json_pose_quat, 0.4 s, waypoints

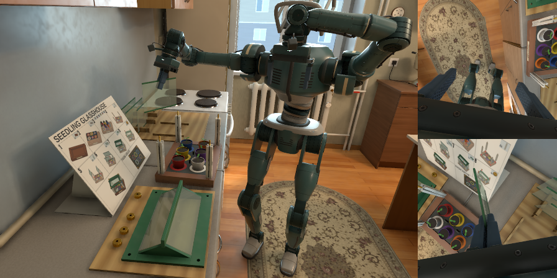R 448 -467 299, 39 -14 -91, -30 -95 2, 3. L 413 53 378, 0 0 -100, 0 -100 0, 110. Base. Camera 1346 277 596, -79 -44 -42, -50 87 2
{"right": {"position": [0.448, -0.467, 0.299], "rotation": [0.040, 0.966, -0.146, 0.210], "gripper": 0.003}, "left": {"position": [0.413, 0.053, 0.378], "rotation": [0.000, -1.000, -0.001, 0.000], "gripper": 0.110}, "base": [0.000, 0.000, 0.000]}

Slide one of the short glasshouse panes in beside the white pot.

{"right": {"position": [0.537, -0.347, 0.334], "rotation": [0.083, 0.910, -0.353, 0.199], "gripper": 0.000}}
